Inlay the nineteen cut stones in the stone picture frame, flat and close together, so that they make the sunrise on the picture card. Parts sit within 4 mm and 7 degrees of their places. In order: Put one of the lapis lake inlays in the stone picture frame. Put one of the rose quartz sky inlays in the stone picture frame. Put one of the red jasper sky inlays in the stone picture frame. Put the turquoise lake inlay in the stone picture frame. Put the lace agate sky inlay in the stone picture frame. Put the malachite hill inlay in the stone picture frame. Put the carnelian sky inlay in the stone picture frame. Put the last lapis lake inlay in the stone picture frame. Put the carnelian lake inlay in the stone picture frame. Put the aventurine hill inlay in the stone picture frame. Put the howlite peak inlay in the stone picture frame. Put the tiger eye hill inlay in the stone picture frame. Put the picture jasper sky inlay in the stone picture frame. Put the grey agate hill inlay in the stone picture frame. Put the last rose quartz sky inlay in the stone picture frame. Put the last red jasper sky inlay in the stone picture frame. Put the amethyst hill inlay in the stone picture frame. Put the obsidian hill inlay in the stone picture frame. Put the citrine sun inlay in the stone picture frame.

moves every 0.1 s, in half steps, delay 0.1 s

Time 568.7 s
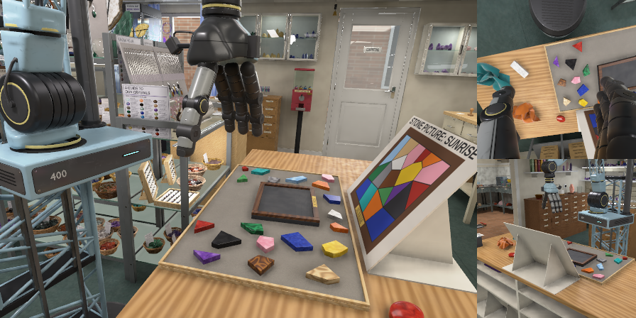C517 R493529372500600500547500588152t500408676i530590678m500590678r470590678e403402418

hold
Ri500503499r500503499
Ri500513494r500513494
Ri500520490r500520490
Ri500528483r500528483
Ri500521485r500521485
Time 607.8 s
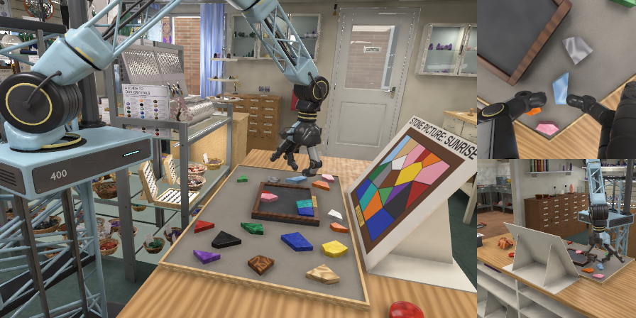C517 R556586485498600502451497587032t500471658i530623659m500527660r470624657e478443443

R501522508500492500500
R500512502500498498500
R498506500
hold
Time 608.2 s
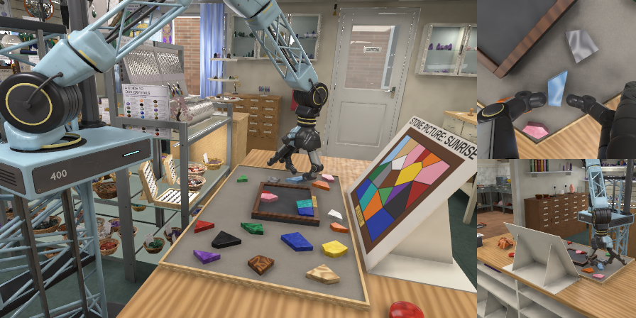C517 R556591488498600502443497582032t500471658i530623659m500527660r470624657e481447444

hold
hold
R500506500t500503500i500502498m500497500
R500512500t500507500m500493500
Rt500510500m500490500
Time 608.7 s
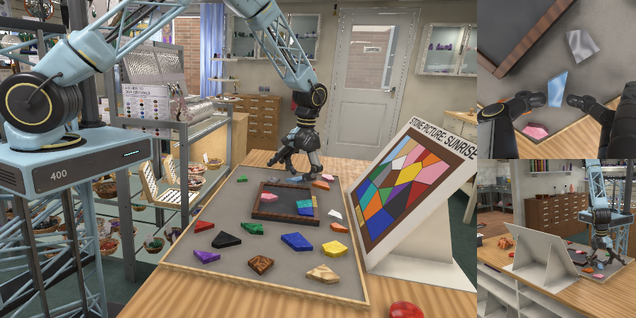C517 R556592488498600502443497582032t500471658i530623659m500526660r470624657e481447444

R500502498t500501499i500501499m500499499r500499501
Rt500500499i500499501m500499499r500496504
Rt500500499i500498502m500498498r500494505
Rt500501500i500498502r500493506
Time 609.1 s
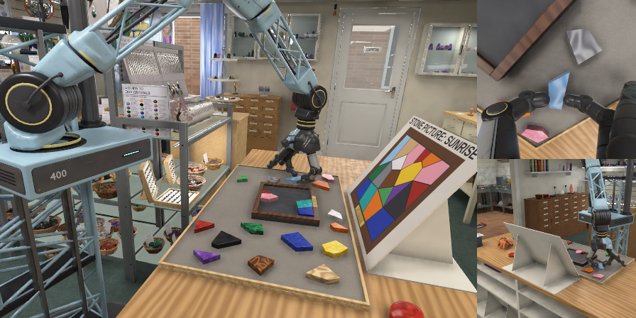C517 R556593487498600502443497582022t500476658i530621660m500522659r470624658e481447444

Rm500498500r500494505
Ri500498501r500495504
Ri500499501
R500498500
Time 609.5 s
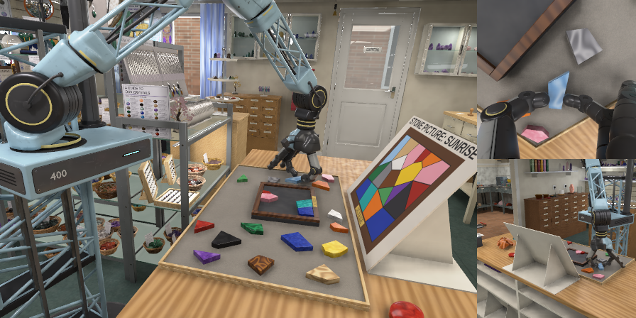C517 R556593487498600502443497582022t500476658i530618663m500521660r470616664e481447444

R500490500t500502499m500498499r500498501
R498480498500504500500
R493470488500520500500
R488468477500536500500
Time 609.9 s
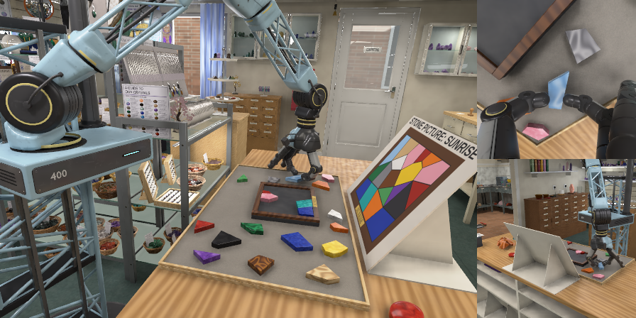C517 R556591487498600502444497583021t500476658i530618663m500521660r470613666e480446443

R484472467500552500500
R479482461500566500500
R479488457500572500500e467470514
R477492456500574502500
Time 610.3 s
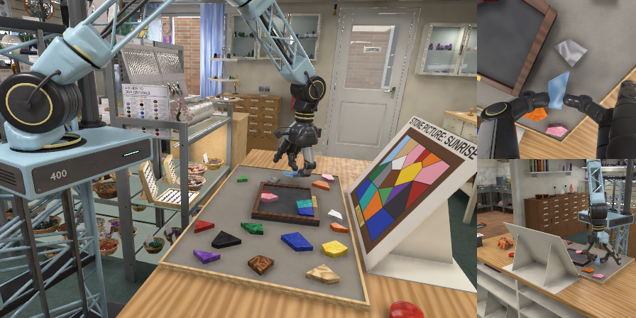C517 R553586481500600503478497598021t500476658i530618663m500521660r470613666e474440443

R477492456500574502500
R477494456498574500500
R477496456498574500500
R477496456498574500500
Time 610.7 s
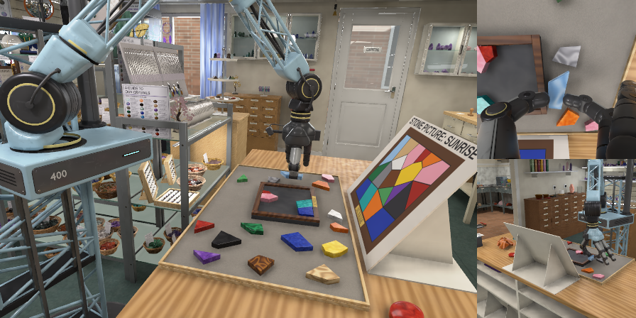C517 R548584471501600503533497594021t500476658i530618663m500521660r470613666e468434446

R479498453500576502500
R477498456500576500500
R477498456498574500500
R477498456498574500500e478488522
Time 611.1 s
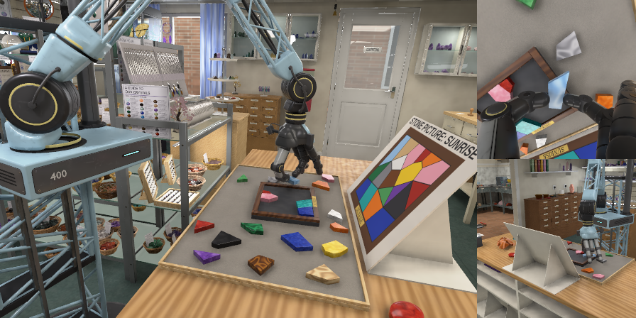C517 R543584462502600502579497561021t500476658i530618663m500521660r470613666e463430448

R479498455500574500500e482492521
R477498456500574500500e483492519
R477498454500574502500e485494519
R477500454498574502500e487496519
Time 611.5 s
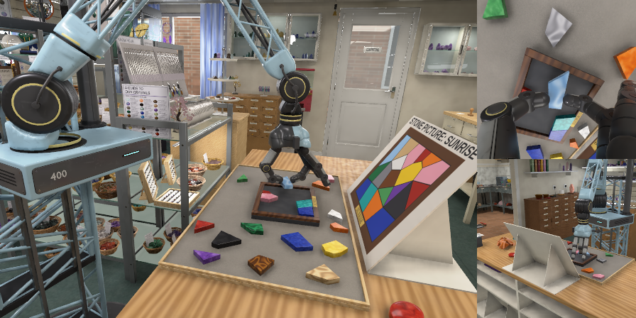C517 R538583452503600500599497510021t500476658i530618663m500521660r470613666e459428452

R477500456498574500500e487496519
R479500455498576500500e489496519
R477500456500576500500e491500519
R479502455500574500500
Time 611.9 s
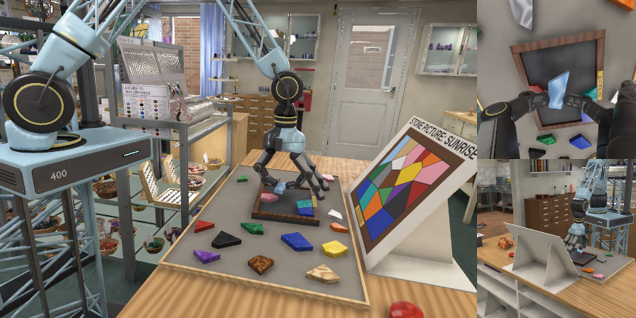C517 R533583443502600499589497455021t500476658i530618663m500521660r470613666e456427456

R477500456498574500500
R477502456498574500500
R479502457500572500500
R479504457500570500500
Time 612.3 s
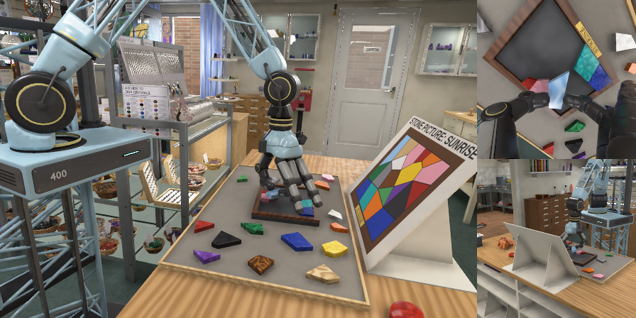C517 R528584433502600498551497414021t500476658i530618663m500521660r470613666e455427460

R481504461498562500500
R484504469498552502500
R488506479500538502500
R493510482500526500500
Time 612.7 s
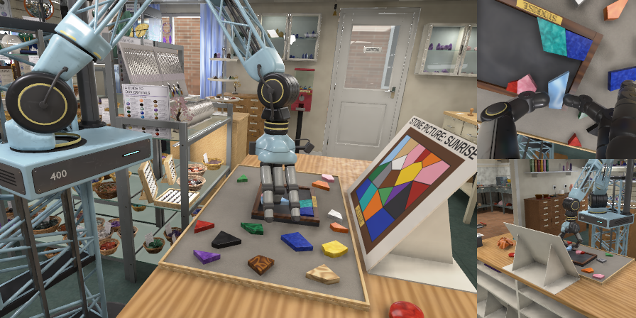C517 R524585425500600497506497400021t500476658i530618663m500521660r470613666e455429462

R495512490500514500500e507510510
R498508496500506500500
R500504498
hold
